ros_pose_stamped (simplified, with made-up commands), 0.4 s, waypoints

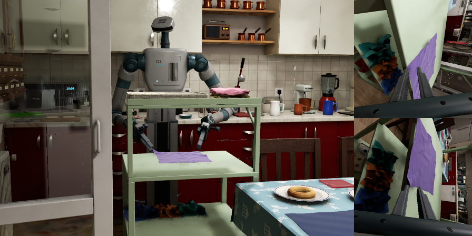R 417 -149 831, 75 43 -51, 56 0 83, 22. L 415 154 831, 75 -42 -51, 56 1 83, 22. Base. Camera 2793 -467 1301, -97 20 -12, 20 98 1
right_pose: {position: {x: 0.4167, y: -0.1491, z: 0.8314}, orientation: {x: 0.537, y: 0.681, z: 0.462, w: 0.184}}
right_gripper: {position: 0.0218}
left_pose: {position: {x: 0.4151, y: 0.1543, z: 0.8307}, orientation: {x: 0.679, y: 0.541, z: 0.187, w: 0.459}}
left_gripper: {position: 0.0218}
base: {forward: 0.0000, left: 0.0000, turn_left: 0.000}

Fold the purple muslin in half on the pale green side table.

right_pose: {position: {x: 0.4053, y: -0.1552, z: 0.8336}, orientation: {x: 0.537, y: 0.681, z: 0.463, w: 0.184}}
right_gripper: {position: 0.0223}
left_pose: {position: {x: 0.4040, y: 0.1597, z: 0.8329}, orientation: {x: 0.679, y: 0.541, z: 0.188, w: 0.460}}
base: {forward: 0.0000, left: 0.0001, turn_left: 0.000}
